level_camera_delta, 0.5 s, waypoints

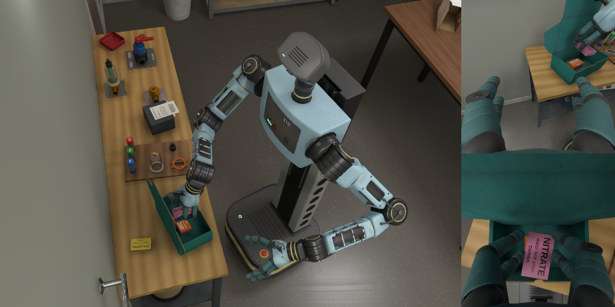R -124 1345 679, -38 90 -22, -50 0 87, 40, tips 19 -28 131, 19 28 131, -19 29 131, -19 -29 131. L 129 1308 495, -89 45 0, 0 0 100, 112, tips 19 66 131, 19 -66 131, -19 -66 131, -19 66 131. Base. Camera 1470, 4 82 57, 100 -5 0

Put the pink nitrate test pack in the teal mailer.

R499549500500500500499t500500500i500500500m500490498r500508499 L500500500i500500500m500500500r500500500 B500500500
